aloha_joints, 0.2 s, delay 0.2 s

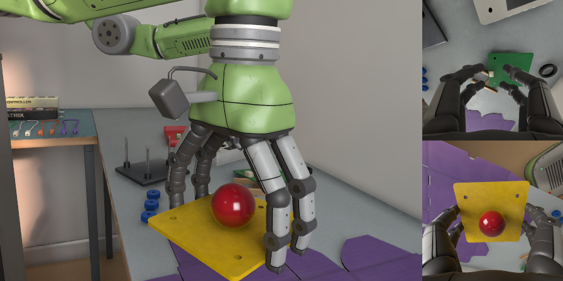R joints 6 19 28 53 136 124 -18, 588 -255 114, 0 0 -100, -85 52 0, 110, tips 19 -64 148, 18 62 147, -18 62 147, -18 -64 147. L joints 0 8 21 72 50 -122 -96, 543 162 80, 6 -13 -99, 76 65 -4, 31, tips 18 25 146, 18 -23 146, -18 -22 146, -18 22 146. Torso joints 771. Base. Camera 632 -545 270, -22 94 -26, 97 24 4
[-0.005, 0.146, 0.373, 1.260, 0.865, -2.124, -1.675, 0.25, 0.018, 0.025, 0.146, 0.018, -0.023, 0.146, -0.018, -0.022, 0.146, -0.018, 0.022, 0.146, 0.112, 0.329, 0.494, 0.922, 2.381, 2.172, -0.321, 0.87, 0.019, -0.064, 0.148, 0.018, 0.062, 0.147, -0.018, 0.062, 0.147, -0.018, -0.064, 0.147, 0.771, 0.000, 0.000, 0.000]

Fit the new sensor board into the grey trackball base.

[-0.079, 0.251, 0.332, 1.159, 0.822, -2.022, -1.628, 0.20, 0.018, 0.021, 0.146, 0.018, -0.022, 0.146, -0.018, -0.021, 0.146, -0.018, 0.022, 0.146, 0.112, 0.326, 0.497, 0.925, 2.380, 2.176, -0.323, 0.76, 0.019, -0.047, 0.150, 0.018, 0.034, 0.149, -0.018, 0.035, 0.149, -0.018, -0.030, 0.149, 0.771, 0.000, 0.000, 0.000]
